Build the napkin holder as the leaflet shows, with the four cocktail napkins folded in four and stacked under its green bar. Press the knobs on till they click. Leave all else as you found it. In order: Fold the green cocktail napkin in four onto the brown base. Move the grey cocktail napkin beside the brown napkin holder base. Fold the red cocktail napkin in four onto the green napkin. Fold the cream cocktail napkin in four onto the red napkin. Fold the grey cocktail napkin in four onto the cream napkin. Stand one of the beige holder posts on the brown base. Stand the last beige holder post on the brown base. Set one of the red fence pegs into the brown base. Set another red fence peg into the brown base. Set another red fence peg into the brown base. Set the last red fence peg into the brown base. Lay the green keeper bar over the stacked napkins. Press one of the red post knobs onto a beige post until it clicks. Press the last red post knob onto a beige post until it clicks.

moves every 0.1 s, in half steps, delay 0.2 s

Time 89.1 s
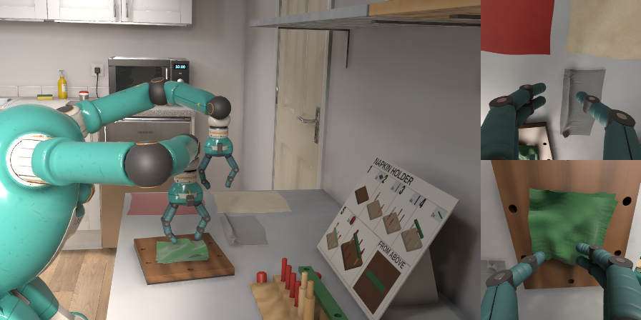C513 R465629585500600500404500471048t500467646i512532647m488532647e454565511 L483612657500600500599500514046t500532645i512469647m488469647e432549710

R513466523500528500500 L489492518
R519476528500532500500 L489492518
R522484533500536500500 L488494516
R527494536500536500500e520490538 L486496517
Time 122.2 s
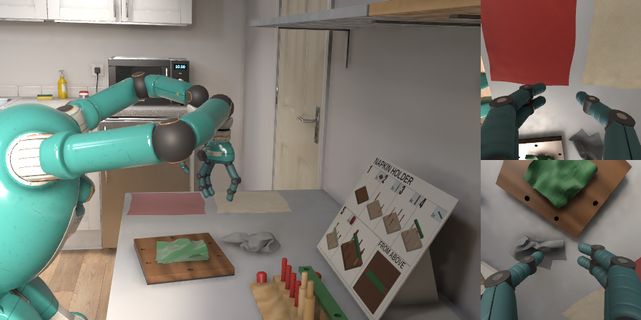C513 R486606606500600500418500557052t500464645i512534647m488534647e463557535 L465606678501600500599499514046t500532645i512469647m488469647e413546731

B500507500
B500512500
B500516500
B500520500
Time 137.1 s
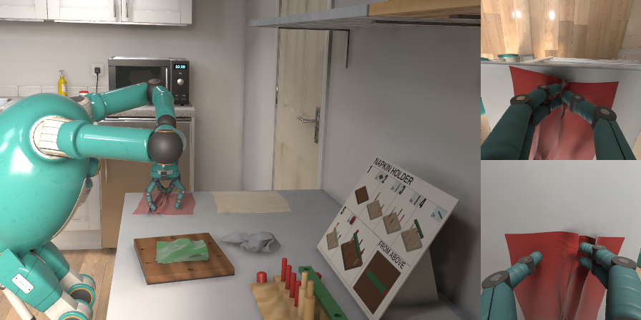C513 R441636674500600500401500486057t500462645i512536647m488537646e451573599 L435635721500600500599500514000t500511645i512493646m488495647e416555789

R500492500 L500482500
R500492500 L500482500
R500494500 L500488500
hold
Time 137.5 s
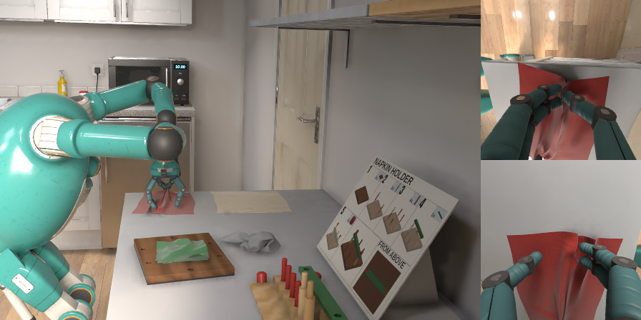C513 R441635674500600500401500486057t500462645i512536647m488537646e451572599 L435631721500600500599500514000t500511645i512493646m488495647e415553789

hold
hold
R494504502500504500500t500501500i500499499m500499500
R488506501500508500500t500505500i500496499m500496500
R486508502500512500500t500503500i500497500m500497500
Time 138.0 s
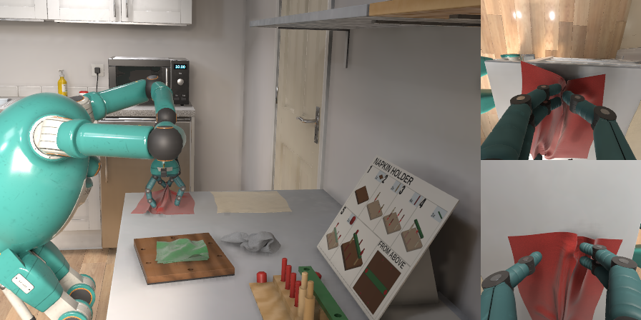C513 R441634674500600500401500486057t500462645i512536647m488537646e451571599 L435630721500600500599500514000t500511645i512493646m488495647e415553789

R488508501500512500500t500503500i500497500
R492504500t500508499i500493499m500493499
Rt500502500i500499500m500498500
Rt500507499i500495499m500494499
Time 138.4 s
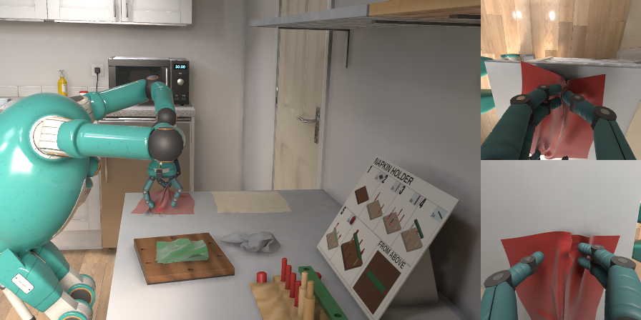C513 R438636674500600500400501494050t500466645i512533646m488534646e451572600 L435630721500600500599500514000t500511645i512493646m488495647e415553789

R500500500t500497501i500502501m500501501
R500502500
R500504500
R500508500
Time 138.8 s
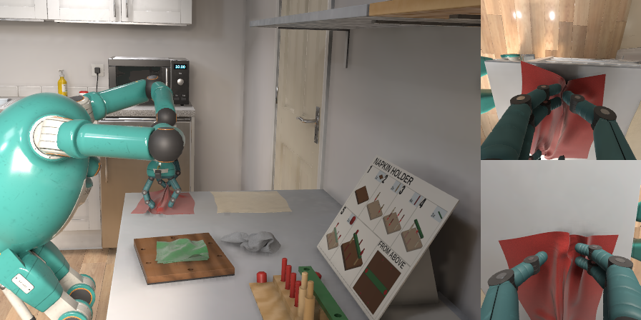C513 R438636674500600500400500494043t500470645i512530646m488530646e451572600 L435630721500600500599500514000t500511645i512493646m488495647e415553789

R500510500
R500510500
R500508500
R500506500
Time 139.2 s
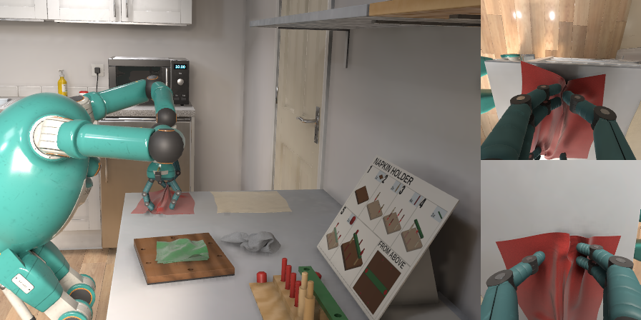C513 R438638674500600500400500494047t500467646i512532647m488531647e451574600 L435630721500600500599500514000t500511645i512493646m488495647e415553789

R500506500
R500506500
Rm500501500
Ri500501500
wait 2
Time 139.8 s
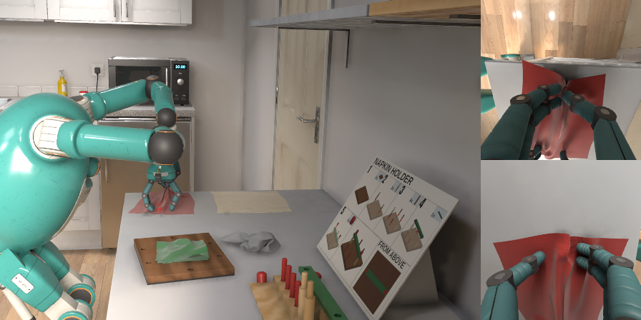C513 R438638674500600500400500494047t500467646i512532646m488531647e451574600 L435630721500600500599500514000t500511645i512493646m488495647e415553789

Rt500505500i500496501m500495500
hold
R500506500t500505500i500496500m500495500
Rt500506500i500495500m500495500
Rt500506500m500495500
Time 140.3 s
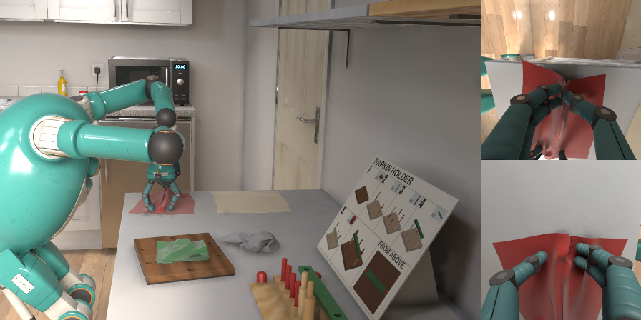C513 R437638674500600500400500494041t500471646i512530647m488528647e451574600 L435630721500600500599500514000t500511645i512493646m488495647e415553789

Rt500506500i500496500m500495500
Rt500506500i500496500m500495500
Rt500506500i500496500m500495500
Rt500505500i500496501m500495500
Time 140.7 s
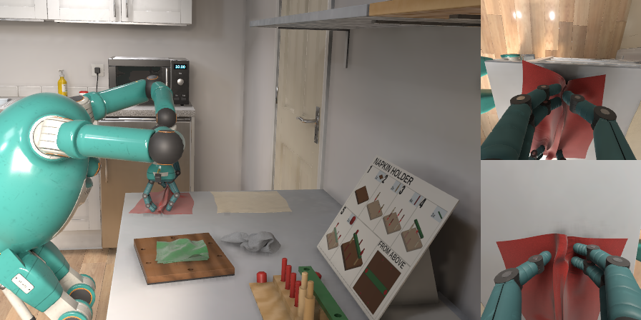C513 R437638674500600500400500494030t500477646i512526646m488522646e451574600 L435630721500600500599500514000t500511645i512493646m488495647e415553789

Rt500505500i500496501m500495500
Rt500505500i500496500m500496500
Rt500505500i500496500m500495500
Rt500505500i500496500m500495500
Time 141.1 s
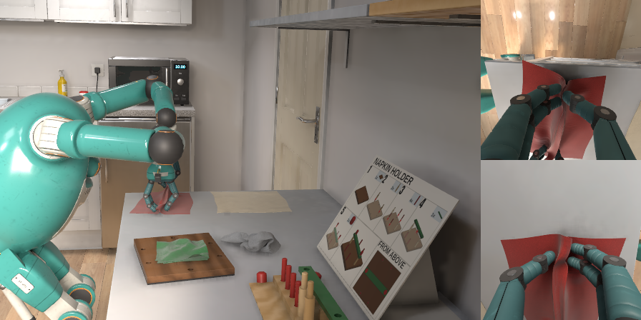C513 R437638674500600500400500494017t500484646i512521646m488516646e451574600 L435630721500600500599500514000t500511645i512493646m488495647e415553789

Rt500505500i500496500m500495500
Rt500505500i500496500m500495500
Rt500505500i500496501m500495500
Rt500504500m500495500
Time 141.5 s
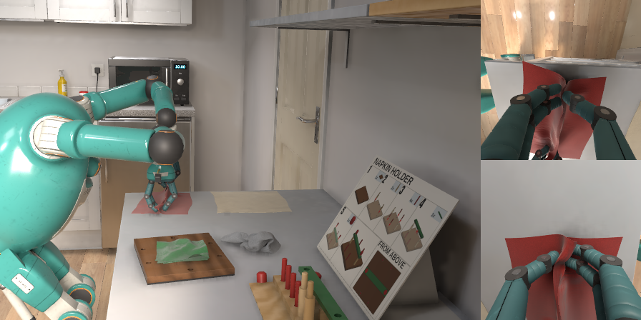C513 R438638674501600500400501494006t500491645i512517646m488511646e451574600 L435630721500600500599500514000t500511645i512493646m488495647e415553789

Rt500504500i500496500m500495500
Rt500505500i500495500m500495500
Rt500501500m500494500
Rt500500499i500495500m500499499
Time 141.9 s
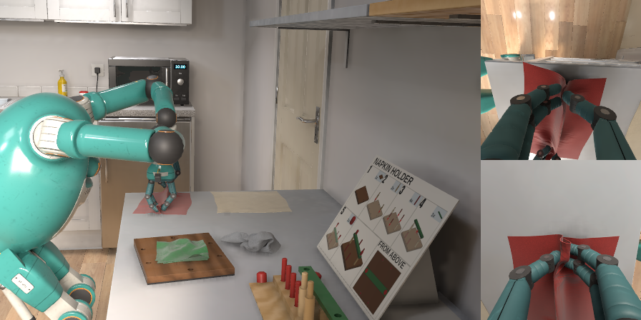C513 R438638674501600501400501494001t500493646i512514647m488508647e451574600 L435630721500600500599500514000t500511645i512493646m488495647e415553789

Ri500494500m500499499
Ri500494499
Ri500494500
Ri500495500
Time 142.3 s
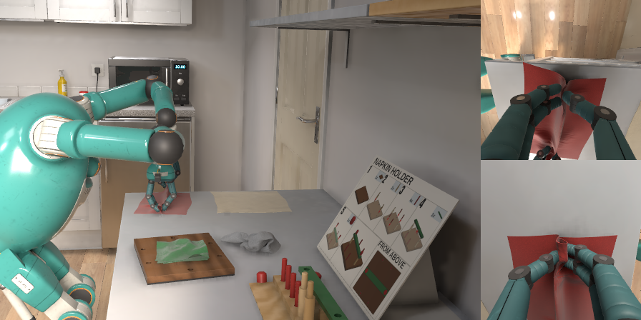C513 R437638674501600501400501494000t500491646i512509647m488508647e451574600 L435630721500600500599500514000t500511645i512493646m488495647e415553789

Rt500503499i500498499m500497499
Rt500509496i500495497m500492497
Rt500515493i500491495m500488495
Rt500516492i500489495m500487494
hold
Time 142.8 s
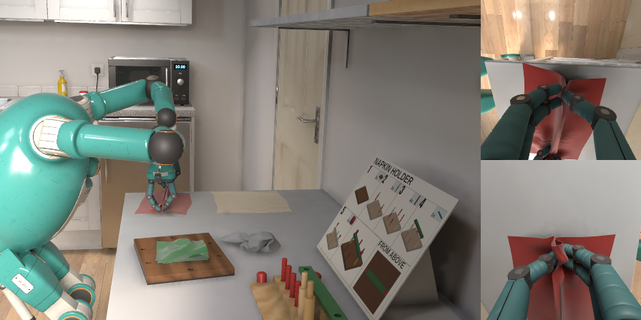C513 R438638674501600501400501494000t500492645i512507646m488508647e451574600 L435630721500600500599500514000t500511645i512493646m488495647e415553789

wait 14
R499502498
R499498498 L500498500
R500496500
R500492500 L498496501
R502492499 L498496501
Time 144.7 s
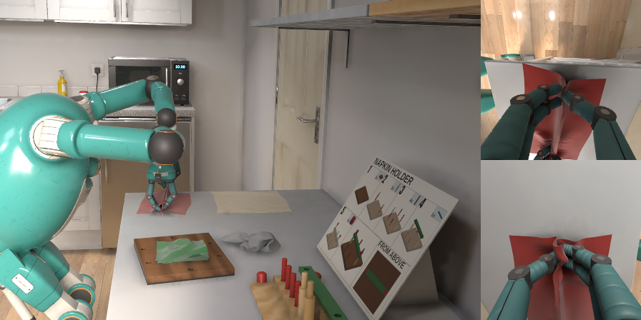C513 R438638674500600500400500494000t500492645i512506646m488508647e451574600 L435630721500600500599500514000t500511645i512493646m488495647e415553789

R502490499 L500496500
R502484499 L500492500
R502478499500498500500 L498488501
R502476499 L498486501
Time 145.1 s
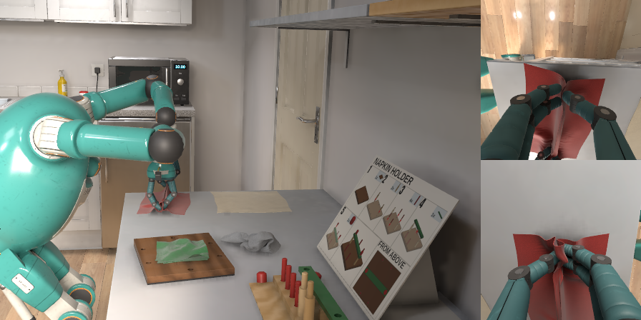C513 R438636674500600500400500494000t500492645i512506646m488508647e451573600 L435629721500600500599500514000t500511645i512493646m488495647e415552790

R502476499500496500500 L498486501
R502474499 L498486501
R504474499498496501500 L496486501
R504472499 L496478499
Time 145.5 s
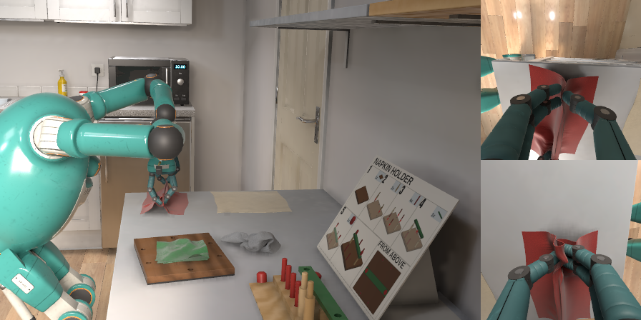C513 R438631674500600500400500492000t500492645i512506646m488508647e451570600 L435626721500600500599500514000t500511645i512493646m488495647e414550790

R502468501500498500500 L498470499
R502464501500496500500 L498466499
R502464499500496500500 L498466501
R502466501500496500500e497472497 L498468501
